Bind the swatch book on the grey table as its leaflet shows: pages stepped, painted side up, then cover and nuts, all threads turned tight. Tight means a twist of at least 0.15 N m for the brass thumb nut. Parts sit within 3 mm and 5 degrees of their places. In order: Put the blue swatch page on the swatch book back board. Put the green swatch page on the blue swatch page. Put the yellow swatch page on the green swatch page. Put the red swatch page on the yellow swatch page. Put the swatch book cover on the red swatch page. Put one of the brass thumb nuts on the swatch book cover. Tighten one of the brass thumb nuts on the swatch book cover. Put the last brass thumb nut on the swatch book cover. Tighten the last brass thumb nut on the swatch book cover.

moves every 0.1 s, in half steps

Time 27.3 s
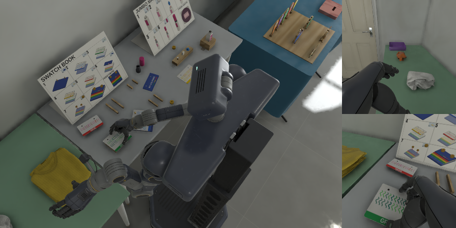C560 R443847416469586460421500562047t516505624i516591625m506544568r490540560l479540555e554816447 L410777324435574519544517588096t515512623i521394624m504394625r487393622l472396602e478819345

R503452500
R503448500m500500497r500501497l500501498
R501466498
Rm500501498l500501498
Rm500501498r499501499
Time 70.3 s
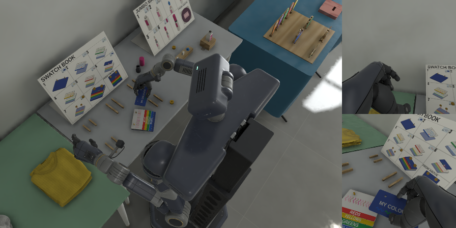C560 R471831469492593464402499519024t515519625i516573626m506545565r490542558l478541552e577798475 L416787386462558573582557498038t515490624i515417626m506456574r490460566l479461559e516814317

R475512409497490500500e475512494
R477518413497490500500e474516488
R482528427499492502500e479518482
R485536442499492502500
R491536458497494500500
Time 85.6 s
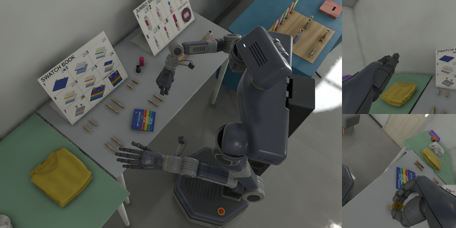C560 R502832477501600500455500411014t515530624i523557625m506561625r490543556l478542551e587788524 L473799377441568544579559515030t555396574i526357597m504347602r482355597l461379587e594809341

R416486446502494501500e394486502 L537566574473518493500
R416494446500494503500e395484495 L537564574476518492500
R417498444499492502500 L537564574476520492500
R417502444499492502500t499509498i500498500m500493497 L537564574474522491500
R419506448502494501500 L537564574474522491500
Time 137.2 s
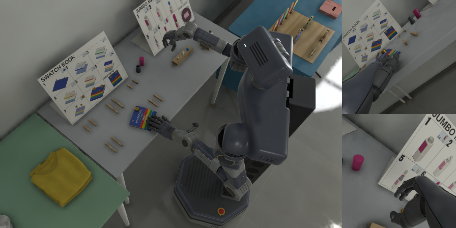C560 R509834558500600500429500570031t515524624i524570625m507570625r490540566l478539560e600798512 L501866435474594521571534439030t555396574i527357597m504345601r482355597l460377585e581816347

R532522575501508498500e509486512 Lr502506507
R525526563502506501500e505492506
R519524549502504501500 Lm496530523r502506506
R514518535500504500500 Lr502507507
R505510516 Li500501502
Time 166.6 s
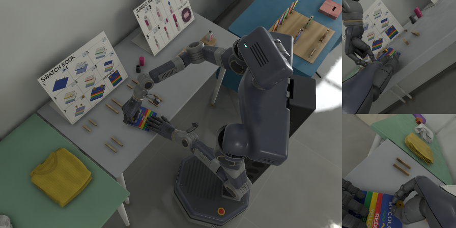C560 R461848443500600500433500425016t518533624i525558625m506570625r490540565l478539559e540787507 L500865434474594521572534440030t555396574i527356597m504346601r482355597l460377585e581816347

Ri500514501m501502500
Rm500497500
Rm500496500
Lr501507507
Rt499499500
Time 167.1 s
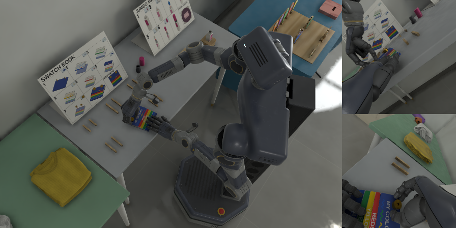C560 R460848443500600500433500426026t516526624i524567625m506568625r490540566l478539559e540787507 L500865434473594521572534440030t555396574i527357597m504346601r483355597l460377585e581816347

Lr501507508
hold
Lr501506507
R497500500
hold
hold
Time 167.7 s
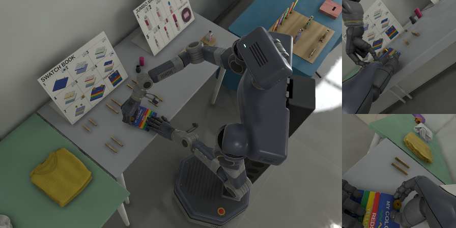C560 R460848444500600500433500426027t515526624i524568625m506568625r490540566l478539559e540787506 L500865434473594521572534440030t555396574i527357597m504346601r483355598l460377585e581816347

Lr501506506
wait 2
Rt500504500i500495500m500495500 Lr501506507
hold
Rt500504500i500494500m500495500
Rt500504500i500494500m500495500 Lr500505505
Ri500494500m501500500 Lm500529523r500505506
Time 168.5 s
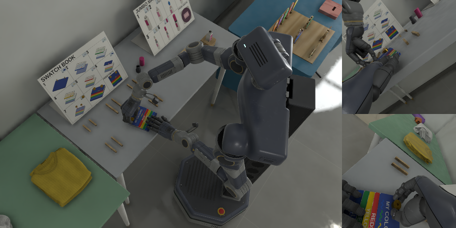C560 R460847443500600500433500426017t515530624i524562626m506563626r490540566l478539559e540787506 L500865434473594521572534440030t555396574i527357597m505346601r483355598l460377585e581816347

R500502500t500504500i499493500m500501500 Lr500505505
Rt500504500i499493500
Rt500505500i499493499 Lm500530523r501507507
Rt500505500i500494499 Lr500505506
Rt500502499i500497499m500499499 Lr500505505
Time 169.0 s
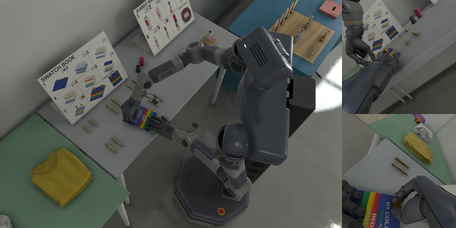C560 R460847443500600500433500426011t515533625i524554626m506565626r490540566l478539559e540787506 L500865434473594521572534440030t555396574i527357597m504347602r482356598l460377585e581816347

Rt500509497i498494498m500494498r500500499
Rt501515495i497491497m500491497r500500497l501500497 Lr501505504
Rt501518494i497489496m500490497 Lr501505504
Rt501519493r500500497 Lr501504503
Rt501520492i497490496m500490496r500500497l500500498 Lr500503502
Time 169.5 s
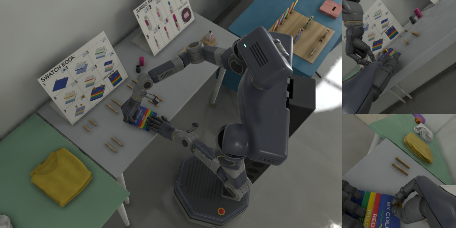C560 R460847443500600500433500426005t516536624i524550625m506562625r490540563l479539557e540787506 L500865434473594521572534440030t555396574i527357597m504347602r482356599l460377585e581816347

Rl500500498 Lr500502501
Ri497491496r500500497l500500498 Lr500501500
Rm500489495r500500497l500501498 Lm501529522r500500498
Lr500500497
Rt501521492i497490496r500501497l500501498 Lr500499497
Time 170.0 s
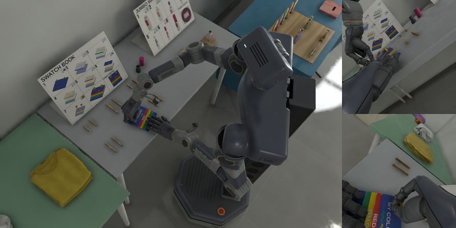C560 R461848443500600500433500425000t518540623i522545623m507563625r490540558l479540553e540787506 L500866434474594521572534440031t555396574i527356597m504345600r482354596l460377585e581816347

Rt498517493i498493497m499488494l500501498 Lr500499496
Rt500517493m499489495 Lr500500499
Rm499489496r499501499l500501499
R499500502500500500500l500501499 Lr500500501
Rr500502499 Lr500500502
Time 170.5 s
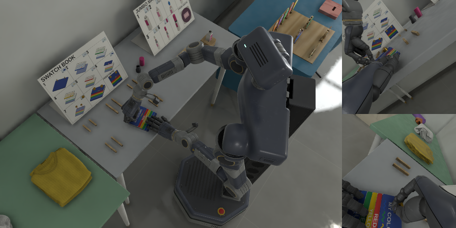C560 R461847443501600500434500425000t516540623i522544623m506563626r490542556l478542551e540787507 L500866434474594521572533440031t555396574i527356596m504345599r482353594l460377585e581816347

R497502500t500517493 Lr500501503
R496502502m500488495 Li500502502r500502503
Ri499495498 Lr500502503
Lr501503503
R500500500500500500500i498495498 Lr501503504
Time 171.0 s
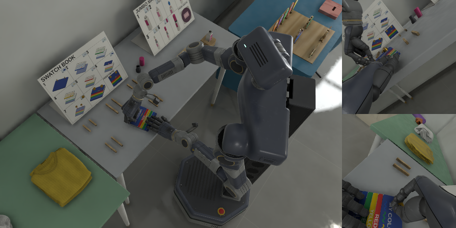C560 R461847443501600500434500425000t516541623i523544623m507562625r490543556l479542551e540787506 L500866434474594521572533440031t555396574i527356596m504345600r482353595l460377585e581816347

Ri498496498
Rt500515493i498497498 Lr500504504
Ri499497498 Lr500503504
R500500500t500514492i499497498 Lr500504504
Rt500513492 Li500502502r501504505
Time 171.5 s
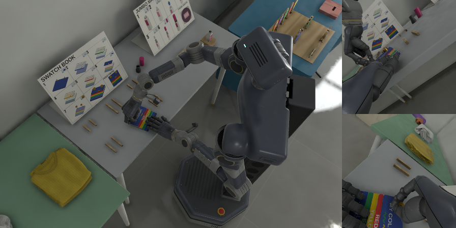C560 R462847442501600499434500425000t516542622i523545623m507562625r490543556l479542551e540787507 L500866434474594521572534440031t555396574i527356596m504345600r482354596l460377585e581816347

Rt499512493i500498499 Lr500503504
Ri500499499 Lr501505505
Rt499510494i500499499 Li500502503r500504504
Rt498503497i501505501m499494497r500499502l500499501
Rt497490501i503515504m499501499r500497506l500499503 Lr500505506
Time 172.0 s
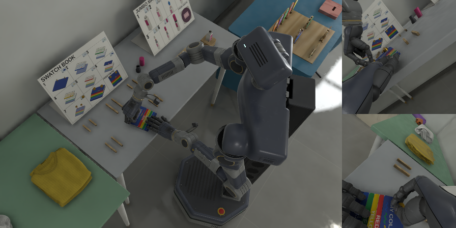C560 R462848442501600499434500425000t515541620i525549624m507561625r490543557l478542551e540788507 L500866434474594521572534440031t555396574i527356597m504345600r482354596l460377585e581816347

Rt497481503i503524504m499506500r500497509l501497506 Lm501530524r501506506
Rt498481503i501519501m499507500l501498507 Li500502502
Rt499488502r500500505 Lr501506506
Rt501497501i498503499m500502500l500500502 Lr501506507
Rt501501501i498500500l500500501
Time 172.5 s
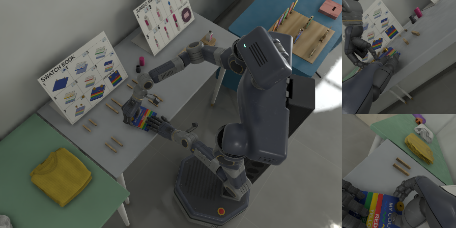C560 R461848443500600500434500425033t513522623i526571626m506568625r491540566l479539559e540787507 L500866434474594521572534440030t555396574i527357597m504345600r482354596l460377585e581816347

R500500500t501502501
R494500505i499499499
R488502509502502501500t501502500i499499499
Ri500499500 Lr500507507
R497500500t501500500 Lr500507508
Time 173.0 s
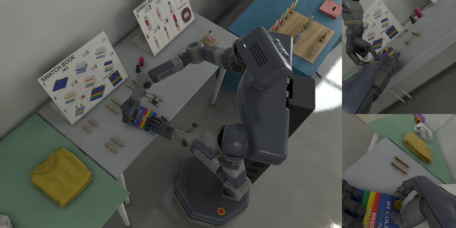C560 R460848444500600500433500426030t514524624i524570626m506568625r491540566l479539559e540787506 L500866434474594521572534440030t555396574i527357597m504346600r482355597l460377585e581816347

Rt501506499i499497499m500497499r499500499l500500499
Rt501509499i499495499m500496499r499500497l501500497 Lr501507508
Rt501501500i499497499m500500501r499500500l501500500 Lr501507507
Rt501503500i499496500m500499500r500500499l501500500
Rt500496501i500501501m500502501r500500501l500500502
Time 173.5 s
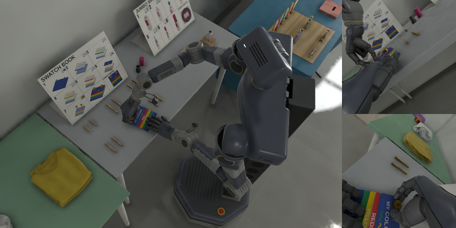C560 R460848444500600500433500426022t516529624i523566625m506566625r490540565l478539558e539787506 L500865434474594521572534440030t555396574i527357597m504346601r482355597l460377585e581816347

R499500502r500500501 Lr501507508
R498502503i500502500r500500501l501500501 Li499501501
R498502503 Lr501508508
Lr500507507
Li500501501
Lr501508508
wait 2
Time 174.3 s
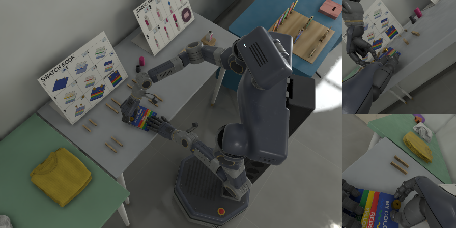C560 R459848444500600500433500426027t515526624i523568625m506567625r490540566l479539560e539787506 L500865434474594521572534440030t555396574i527357597m504346601r482355597l460377585e581816347

hold
Li500500501
hold
Rt500505500i500496500m500496500
Ri500495500m500495500 Li500503503m500529523
Rt500506500m500495500 Li500504504
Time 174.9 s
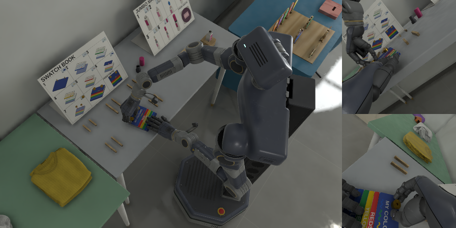C560 R459848444500600500433500426021t515529625i523564625m506564626r490540566l479539560e539787506 L500865434474594521572534440030t555396574i527357598m504346601r482355597l460377585e581816347

Rt500505500i500495500m500494500 Li500503502
Rt500505500i500495500m500494500 Li500500499r501508508
Rt499506500i500494500m500494500
Rt499507499i500498499m500498499
hold
Rt500507498i499496499m500495498r500500499
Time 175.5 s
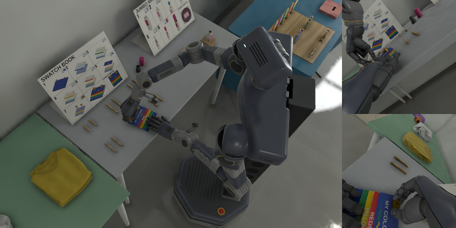C560 R459847444500600500433500426014t515532625i524562626m506561626r490540566l479539560e539787506 L500865434474594521572534440030t555396574i527357597m504346601r482355597l460377585e581816347

Rt501510497i499492498m500492497r500500497l500500498 Lm501529523
Rt501512496i499491498m500491497l501500497
Ri499493498r500500497
Rm500493497r500500497l501501497
Rr500500497
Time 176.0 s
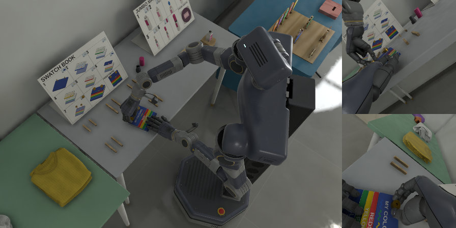C560 R459847444500600500433500426014t515531625i525560626m507560626r490540562l479540556e539787506 L500865434474594521572534440030t555396574i527357597m504346601r482355597l460377585e581816347

Rr500500497l500500498
R502504501500504500500t501516496i498492498m499492497r500500497l500500498
R502504501500530500500t502521493i497490496m499489495l500500498
R502504501500556500500i497489496r500501498l500501498 Lr501508509
R502504501500570500500t504521493r500501498l500501498
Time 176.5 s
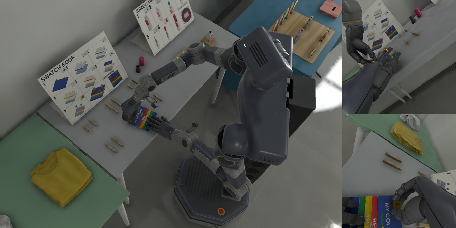C560 R459847444500600500415500447011t514533624i524559625m506560626r491540558l478540553e541789507 L500865434474594521572534440030t555396574i527357597m504346601r482355597l460377585e581816347

R500504500500572500500t504521493 Lr501508509
R500504500500574500500 Lr501507508
R500502500500568500500r499501499l500501499e503532462 Lr501508508
R500502500500544500500 Lr501509509
Rt502517494r499502499 Lr501510510
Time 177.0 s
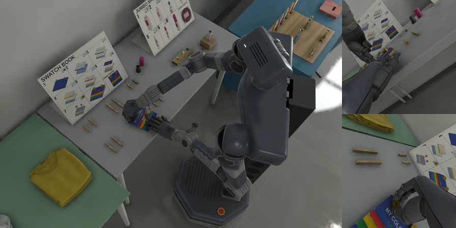C560 R459848444499600500400499497008t515535624i524558625m505559625r490542556l478542551e544797500 L500865434474594521572534440030t555396574i527357597m504346601r482355598l460377585e581816347

Lr501508508
Lr501507507
hold
Rt502513496i499494498m500493497
Rt501505499i500498499m500498499
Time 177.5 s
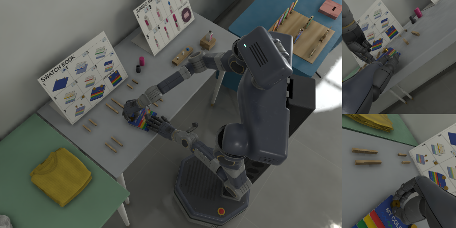C560 R459847444499600501400499497008t514535624i524558625m505559625r490543556l478542551e543797499 L500865434474594521572534440030t555396574i527357597m504346601r482355597l460377585e581816347

Rt500498500i500502500m500502500r500499502l500499501
Rt500497500i499503500m500503500 Lm501530523r501508508
Rt500495500i500505500m500505500l500499502
Rt501493500i500508500m501507500r500499504l501499504
Ri499506500m501506500r500499505l501499505
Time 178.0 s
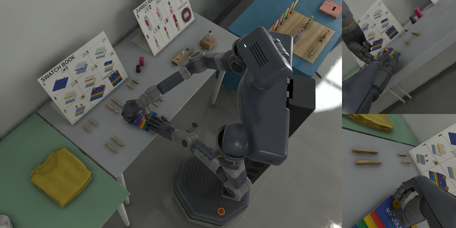C560 R459848444500600500400500497022t515529624i524566625m506566625r490541560l477540554e543797499 L500865434474594521572534440030t555396574i527357597m505346601r483355597l460377585e581816347

Rr500499505l502500505
Rr500499504l502500504
Rr500499503 Lr500507508
R500500500500494500500r500499502
R501502498500462500500l501500501 Lm500529523
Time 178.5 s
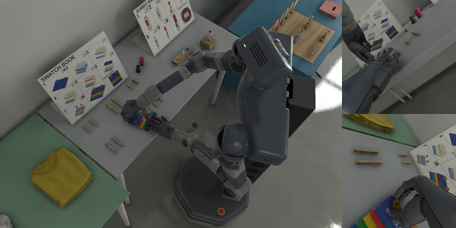C560 R459848444500600500400500492026t515527624i523568625m506568625r490541565l478539559e543797499 L500865434473594521572534440030t555396574i527357597m504346601r482355598l460377585e581816347

R504502498498428499500
R503502502500418500500e487450545 Lr501509508
R500504503500424500500
R499504502500428500500 Lr501508507
R501502498500446500500 Lr501507507
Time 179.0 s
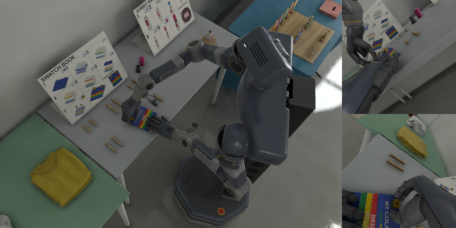C560 R459848444500600501428500430028t516526624i523569625m506568625r490540566l478539560e540786508 L500865434473594521572534440030t555396574i527357597m504346601r482356597l460377585e581816347

R501502498500474500500 Lr501508508
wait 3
R501502498
Lm501530523
Lr501508509
R501502498
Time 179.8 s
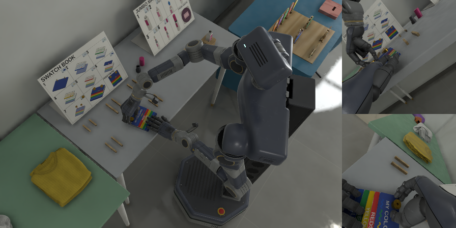C560 R460848444500600500433500426028t515526624i523569625m506568625r490540566l478539560e539785507 L500865434473594521572534440030t555396574i527357597m504346601r482355597l460377585e581816347

hold
Lr501508508
Rt500504500i500496500m500496500
Rt500505500i500495500m500495500
Rm500495500
Rt500506500i500494500m500494500
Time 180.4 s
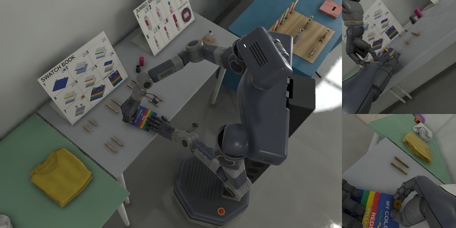C560 R460847444500600500433500426022t515528625i523564625m506565626r490540566l478539560e539785507 L500865434473594521572534440030t555396574i527357597m504346601r482355598l460377585e581816347

R500504500t500505500i500495500
Rt500505500
Rt501511497i499495498m500493497r500500499l501500499
Rt501518494i499491497m500489496r500500497l501500497
Rt500507498i500496499m500496498r500501500l501500500 Lr501507507
Rt501513496i499493498m500493497r500501499l501500499
